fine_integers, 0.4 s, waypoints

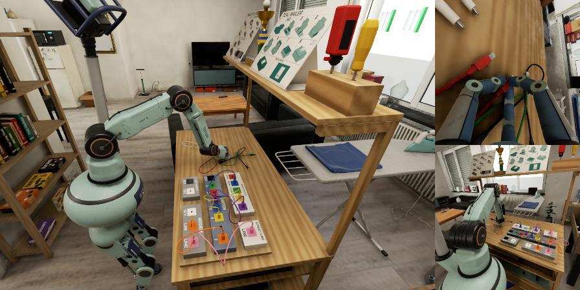R 597 318 837, 56 60 -57, 83 -38 41, 7, tips 0 -12 146, 8 5 145, -10 10 146. Base. Camera 351 -819 1580, 14 85 -50, 99 -16 0
59718,31751,83683,-20874,-16643,-13770,750,0,-1184,14608,792,475,14454,-1001,1004,14612,0,0,0

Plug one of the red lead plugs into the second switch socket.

59747,31822,84670,-20876,-16615,-13761,0,0,-684,14437,519,266,14371,-459,318,14306,17,2,0
